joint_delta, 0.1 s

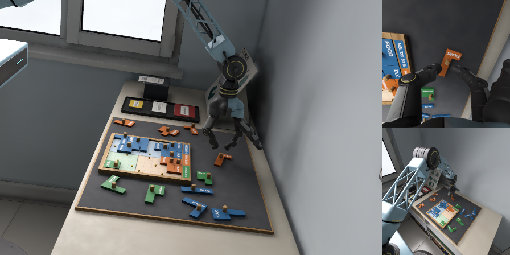R joints -17 57 -6 79 6 40 7, 850 179 73, 6 0 -100, 100 3 6, 20, tips 0 -23 176, 30 125 156, 0 20 178, -30 125 157. Torso joints 579. Base. Camera 622 -1199 706, 8 92 -39, 99 -2 15

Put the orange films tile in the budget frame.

R495508495493504496515499t500500500i500500500m500500500r500500500 B500500500
